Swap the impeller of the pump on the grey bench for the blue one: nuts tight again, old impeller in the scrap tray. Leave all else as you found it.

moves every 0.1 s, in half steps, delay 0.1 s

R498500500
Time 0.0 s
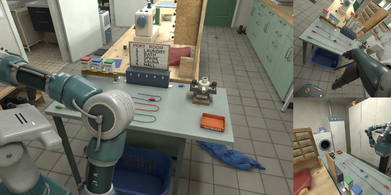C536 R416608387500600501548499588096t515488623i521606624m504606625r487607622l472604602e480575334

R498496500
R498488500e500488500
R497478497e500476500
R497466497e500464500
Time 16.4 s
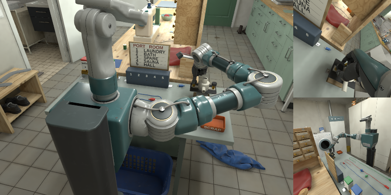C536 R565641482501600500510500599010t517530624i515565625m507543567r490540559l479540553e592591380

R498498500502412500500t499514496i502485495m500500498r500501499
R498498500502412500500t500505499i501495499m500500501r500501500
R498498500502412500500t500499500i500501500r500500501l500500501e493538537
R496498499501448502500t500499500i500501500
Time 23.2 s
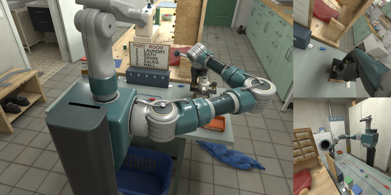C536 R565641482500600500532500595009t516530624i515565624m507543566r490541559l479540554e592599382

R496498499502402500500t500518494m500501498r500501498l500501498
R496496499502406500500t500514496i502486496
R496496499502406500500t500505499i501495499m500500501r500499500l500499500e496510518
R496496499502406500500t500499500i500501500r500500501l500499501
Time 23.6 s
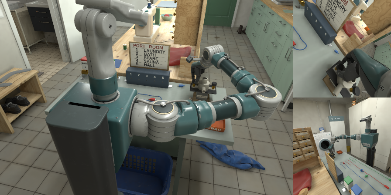C536 R565641482501600500465500594010t516530624i515565625m507544564r490542557l478541552e593602381

R496496499502456500500t500499500i500501500r500500501
R496498499502530500500t500499500
R499498496500580500500
R497500495500592500500e506484475
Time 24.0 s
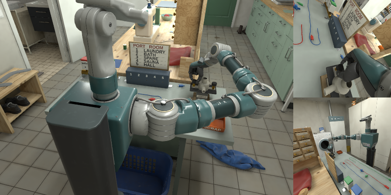C536 R565641482500600500455500589013t516527624i515567625m507544565r490541558l478540553e593602381

R498500500500594500500
R498500500500596500500
R498500500500600502500e490502535
R496500499498604500500
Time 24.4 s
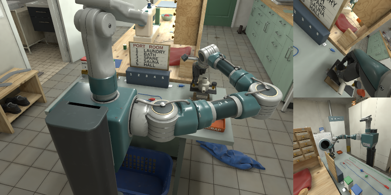C536 R565641482500600501519499598013t516527624i515568625m507544565r490541558l478540553e592599382

R496500499498608500500t499499500m499500508r500499507l501499507
R496498499498612500500i500497500m499500509r500499508
R497500497498606500500t499502500i500499500
R497498497498542500500t500511498i501492498m500501501r499500501l500501500
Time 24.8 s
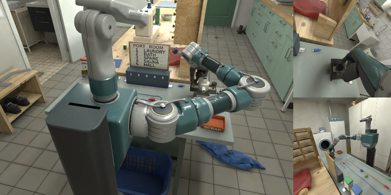C536 R565641482499600501576500565014t515526624i515567625m506543572r491540564l479539558e588599393

R497500497500458500500t502519495i503485495m500500497r500500497l500500497e516502467
R501498496500406500500t502520494i503481494r500500497
R501498496500390498500t502520493m500500497r500500497l501500498
R499498498500392498500t500519494m500500497r500500497l501501498
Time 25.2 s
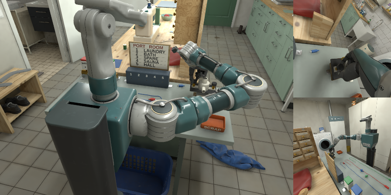C536 R565641482500600500562500579010t517530624i516565624m506543571r490540563l479539557e591600387

R499498498502394500500m500500497l501501498
R500498500502398500500i503481494m500500497r500500497l500500498
R498498500502400500500m500500497l500500498
R498496500502402500500t499511497i501488497m500500499l500500499
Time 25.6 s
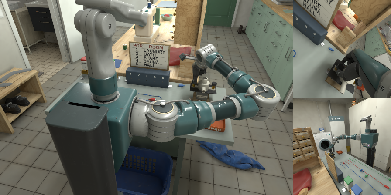C536 R565641482501600500494500600009t517530624i515565625m506544567r490540560l479540554e593603380

R498496500501402502500t500502500i500498500m500500501r500500501l500500501e494502523
R498496500501414502500t500499500i500501500m500500502
R498496500502478500500t500498500
R496500499500548500500i500500499
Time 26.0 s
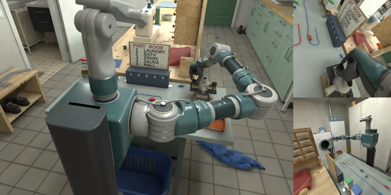C536 R565641482500600500438500578012t517528624i515567625m506543568r491540560l479540555e592603384

R497498495500586500500
R497498497500592502500
R496500499500594502500
R498500500500598500500
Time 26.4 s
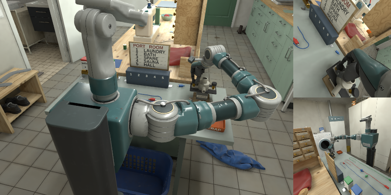C536 R565641482500600500490500600013t517528624i515568625m506544568r491540560l479540555e593601380

R498500500500602500500
R496498499500606500500
R496498499498610500500t498502500i500500501m500500506r500500506l500499505
R496498499498612500500i500498501
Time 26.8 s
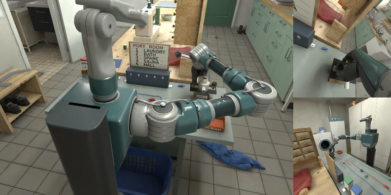C536 R565641482499600501550500586013t517527624i515568624m506544568r491540560l479540555e591601386

R496498499498592500500t498499500
R496498499500516500500t500501500i500499500
R499500498500438500500t501510498i501492498m500500499r499500499l501500499
R501498494500398498500t502518495i502484495m500500497r500500497l501500497
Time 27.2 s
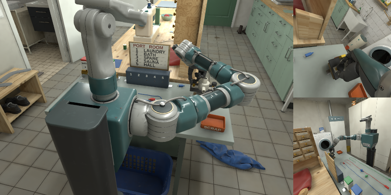C536 R564641483500600501583500555013t515528624i515567625m506543574r490540566l478539560e588601394

R501498496500390498500t501521493i503481493r500500497
R500498500500392500500m500500497r500500497l501500497e523502436
R500498500502394500500t498520493i503480493m500500497r500500497l501500497
R500496500502398500500m500500497r500500497
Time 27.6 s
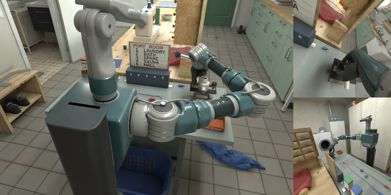C536 R565641482500600499524501597009t518530624i515566625m507543570r490540562l479539556e592602382

R500496498504400501500t498519494i503481494l500500498
R500496500504402501500t499509498i501491498r500501500l500500499
R500496500504402501500t501500500i501500500m500500502r500500502l500500501
R498496500502430500500t500499500i500501500m500500502
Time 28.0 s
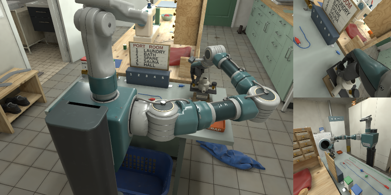C536 R565641482501600500456500590010t517530624i515566625m507543568r491540560l479539554e592605383

R498496500501500502500t500498500i500501500e502492499
R496496499500564500500
R497496495500592500500
R497498497500596500500
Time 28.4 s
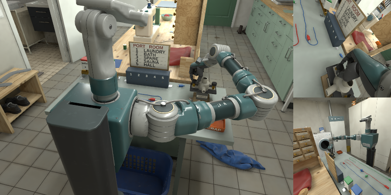C536 R565641482501600500464500593013t518528624i515568625m507543570r491540562l479539555e593602380

R498500500500598502500i500499499
R498500501500600500500i500498499
R498500500500604500500
R496498499500608500500
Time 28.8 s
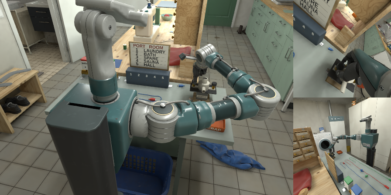C536 R565641482500600500531500595013t518528624i515568624m507543570r491540562l479539555e592601384

R496498499500610500500t497500500i500502501m500500505r499501504l500500504
R496498499498610500500t498508498i501495499m500500503r499501503l500500503e461488585
Rt500516496i502486497m500500499r500501499l500501500
R498498500498486500500t502521493i503481494r500500497l501500497
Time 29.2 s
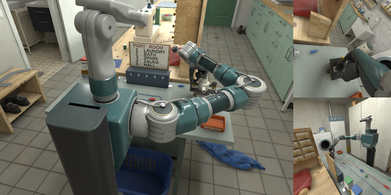C536 R565641482500600501588500548011t515529624i515567625m507543573r490540565l479539558e586599398

R500500498500424500500m500500497r500500497l501500497
R500500498500398500500t504521493i503483494m500500497r500500497l501501498
R498498500500394500500t502521493m500500497l500500498
R498498500502392500500m500500497r500500497l500500498e522506440
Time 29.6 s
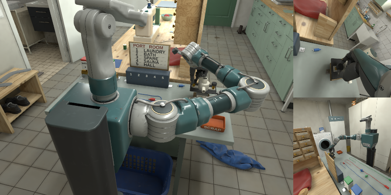C536 R565641482500600500554500584009t516530624i516565624m507543568r490541561l479540555e591601386

R498498500502394500500i502482494m500500497l500500498
R496498499502400500500m500500497r500501497l500501498
R496498499502404500500t500512497i501489497m500500499r500500499l500500499
R496498499503404503500t500502500i501498500m500500501r500500501l500500501
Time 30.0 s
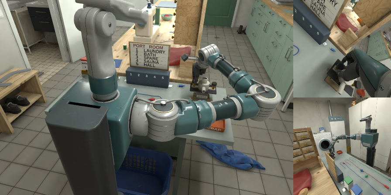C536 R565641482501600499493501600009t516531624i516566624m507543565r490541558l479540552e593602380

R496496499503412503500t500499500i501500500m500500502
R496498499502444500500t500499500i501501500
R496498499
hold
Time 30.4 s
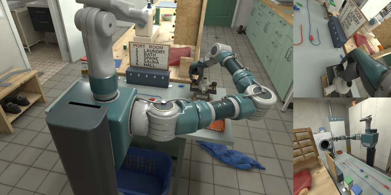C536 R565641482500600500440500580013t516528624i516567625m507543566r490541559l478540553e592605384

hold
R498500500500538500500e507490481
R498500500498574500500
R497498497500594500500t500502499i500499500
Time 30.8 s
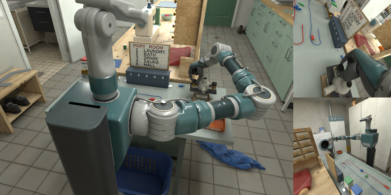C536 R565641482500600500454500589013t516527624i516568625m507543566r490541559l478540553e593603381

R497498497500596500500i500498500
R498500500500598500500i500497500
R498500500500602500500
R496500499500604500500i500497499e485490548
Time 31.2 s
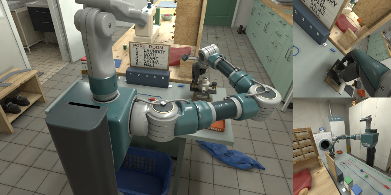C536 R565641482500600500519500598012t515528624i516567625m507543566r490541559l478540553e592601383

R496498499500606500500t500499500i499500500m500500503r500500503l500499502
R496498499498606500500t501506499i500494499m499500507r500500506l500499505
R497498497498606500500t501515496i501487496m500500503r500500503l501500503e462492582
R497500497498552500500t502520494i502481494m500501498r500501498l501501499
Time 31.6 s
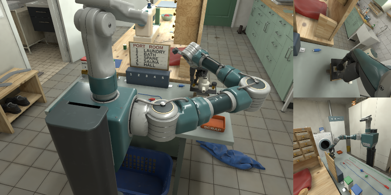C536 R565641482500600501580500560011t515528624i516566625m506543571r490540563l478539557e586600397

R499498498498472500500m500500497r500500497
R499498496500412500500t504519494m500500497r500500497
R499498498500392500500i503482494m500500497r499500497l500500498
R498498500500390500500t501519494
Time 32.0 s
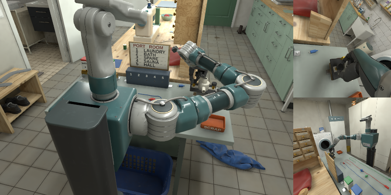C536 R565641482500600501565500576010t517530623i515565625m507543568r490541560l479540555e590601388

R498498500502394500500t499518494m500500497r500501497l500501498
R498498500502398500500
R496498499502400500500
R496498499502402500500t499513496i502487496m500501499l500500499e501502502
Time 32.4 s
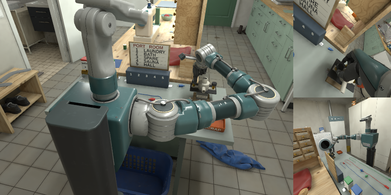C536 R565641482500600500497500600010t516530623i515565625m507544564r490542557l479541552e593603380

R496498499502402500500t500504499i500496499m500501500l500499500
R496496499502408500500t501499500i500501500m500500501r500500501l500500501
R496496499502464500500t501498500i500501500l500500501
R497498497502536500500
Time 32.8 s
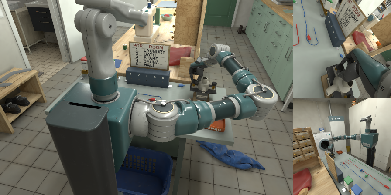C536 R565641482500600500438500579012t517528624i515567625m507544564r490542558l478541552e592604384

R499498496500582500500
R497498497500594500500i500499500e504482474
R498500500500594500500
R498500500500596500500e496500516
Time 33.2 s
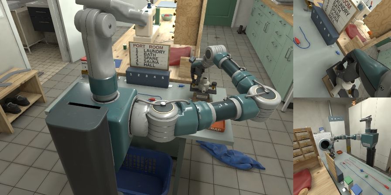C536 R565641482500600501488499599013t517527624i515568625m507544565r490542558l478541553e593601380

R498500500500600502500
R496500499498606501500
R496498499498608500500t498498501i501500500m500500510r500499508l501498507
R494498499498610500500t499505499i501494499m500500509r500499507l501498506
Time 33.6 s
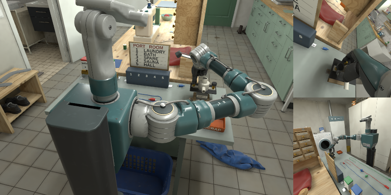C536 R565641482499600500555500583013t517527624i515567625m507544565r490541558l478541553e590601389

R497498497498602500500t500514496i502486496m500500503r500500503l501500502
R497498497498534500500t502520494i503480494m500500497r500500497l501500497
R499498498499452498500
R499498496500402498500t503518495i503481494m500500497r499500497l500500498e534502424
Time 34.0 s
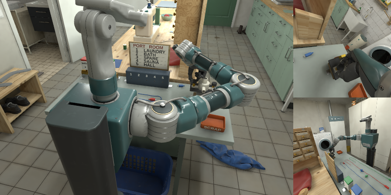C536 R565641483500600500585500552010t515529623i516565625m507543570r491541562l479539556e587602395

R499498498502390500500m500500497r499500497l500500498
R496500499502392500500m500500497l500501498
R496498499502394500500t500518494m500500497r500501497l500501498
R496498499502398500500
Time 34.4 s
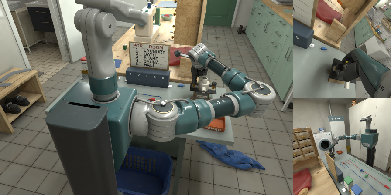C536 R565641482500600500527500596010t517529624i516565625m507543566r490540559l479540553e592603382

R498498500502400500500m500501497r500501498l500501498e506502485
R497498497502402500500t500510497i501489497m500500499l500500499
R497498497502404500500t500501500i500499500m500500501r500499501l500500501
R496498499501420502500t500499500i500501500
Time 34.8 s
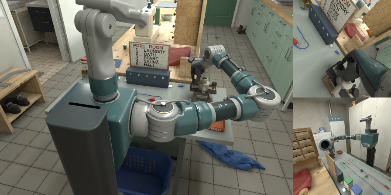C536 R565641482501600500459500591010t516529624i515566625m507544564r490541557l478541552e592604382

R496498499501486502500t500498500
R497498497500552500500i501501500
R499498496498590500500
R499498498500596500500
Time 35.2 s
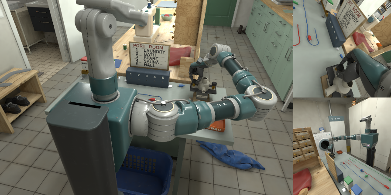C536 R565641482500600500461500592014t516527624i516568625m507544565r490540558l478541553e593604380

R498500500500598500500
R498500500500600500500i500498499e493488521
R496498501500602500500
R496498499500606500500
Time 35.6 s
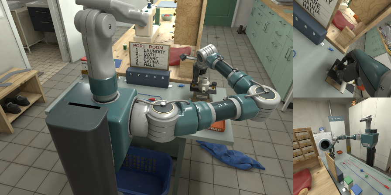C536 R565641482500600500528500596013t516527624i516568625m507544565r490540558l478541553e592601384

R496500499498610500500t499502501i499502501m499500509r500500508l501499507
R496500499498612500500t500504499i500497499m499500508r500500507l501499506
R496498499498580500500t500512497i501488497m500500503r500501503l501500502e468490564
R496498499500500500500t502520494i502480494m500500497r500500497l500500497
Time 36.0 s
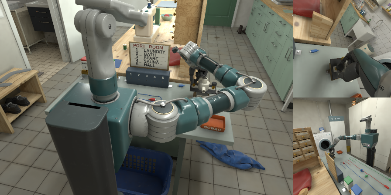C536 R565641482500600501586499551012t515528624i516567625m506543573r490540565l479539559e586601398

R499498498500428500500r500500497l500500497
R501498496500394500500t504520494i503482494m500500497r500500497l500500498
R499498498500390500500t502520494m500500497r500500497l501501498
R498498500502392500500t500519494m500500497l501501498e523504438
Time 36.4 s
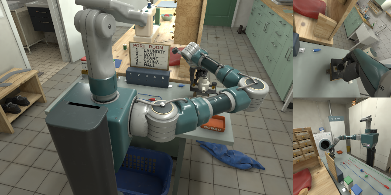C536 R565641482500600500562500579010t517529624i515565625m506543569r490540561l479540555e590601389

R498498500502396500500m500500497r500501497l500501498
R498498500502400500500
R496498499502402500500t500516495i502484495m500500498l500500498
R496496499502402500500t500507498i501493498m500501500r500499500l501500500
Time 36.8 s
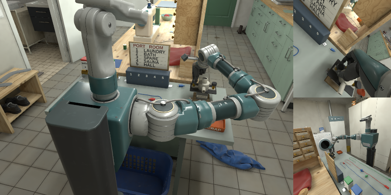C536 R565641482500600500485500599009t516530624i516565625m506543565r490541558l479541553e593603380

R496496499502402500500t501500500i500501500m500500501r500499501
Rt500499500l500500501
R496498499502516500500t500499500i500501500r500500501l500500501e504492491
R497498497500574500500
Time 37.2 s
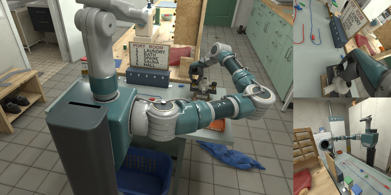C536 R565641483500600500440500580013t517527624i516567625m506543566r490540559l479541553e592604383

R497498495500594500500
R499500498500596500500
R498502500500598500500i500499500
R498500500500600502500e493506531
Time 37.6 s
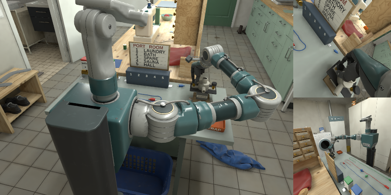C536 R565641482500600500500500600013t517528624i516568625m506543566r490540559l479541553e593602380

R496498499500604500500
R496500499500608500500t498499500i499500500m500500506r500500505l500499504
R496498499498612500500i499499500m500500509r500500507l500498506
R496500499498610500500t499506499i500495499m500500507r500500505
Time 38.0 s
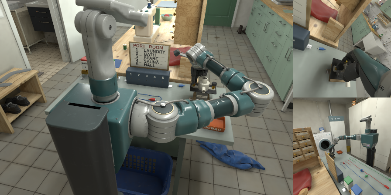C536 R565641482500600501567499574013t515527624i515568625m506543569r491540562l479540556e588602393

R496498499498552500500t501514497i502487497m500501500r499501500l501500500
R497500497498470500500t503522494i503481494m500500497r500500497l501501497e514498477
R501498496500414500500t504519494m500500497r500500497
R501498496500396500500t503521494i503481494m500500497r500500497l500500498
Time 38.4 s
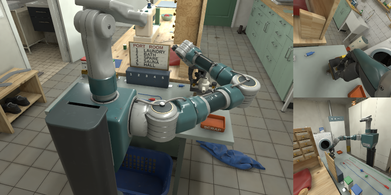C536 R565641482500600500578500562010t515530624i516565625m507543571r490541563l479540557e589602392

R498498500500394498500m500500497r500500497l500500498
R498498500502394500500t499520493m500500497l500500498e520502443
R498498500502396500500m500500497r500500497l500501498
R498498500502400500500
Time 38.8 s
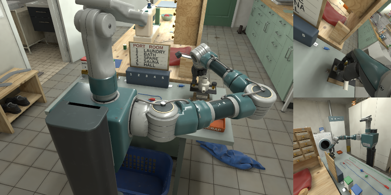C536 R565641482500600500516500599009t516530624i516566625m507543567r490540560l479540554e593603381

R498498500502402500500t500510497i501490497m500500499r500500499l500500499
R498498500501404502500t501500500i500499500m500500502r500500501l500499501
R496496499501418502500t500499500i500501500m500500502r500500502
R496496499501452502500t500498500i500501500
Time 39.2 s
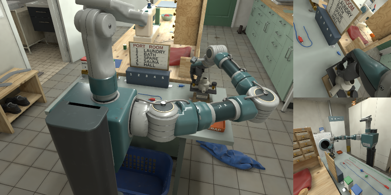C536 R565641482500600500451500587011t517529624i516567625m507543567r490540559l478540554e592605383

R494498499502482500500t499498500i500501500
hold
hold
R500500500498538500500i500499500
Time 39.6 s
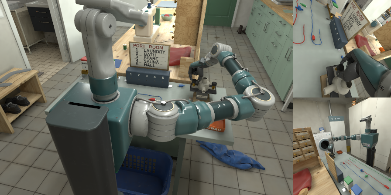C536 R565641482500600501439499579014t516527624i516568625m507543568r490540560l478540554e592606384

R500500498498576500500e509486469
R497498497500594500500
R495498497500596500500i500499500
R496500499500598502500
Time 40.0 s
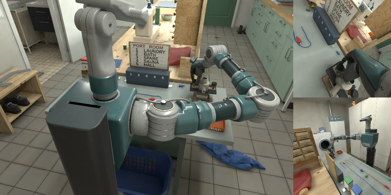C536 R565641482500600500476500597014t516527624i516568626m507543568r490540560l478540554e593604380

R498500500500602500500i500498499
R498500500500606500500e486490550
R496498499500606500500t499500500i500499500m500500503r500500502l501500502
R496496499498606500500t499502500i499499500m500500506r500500506l501500505
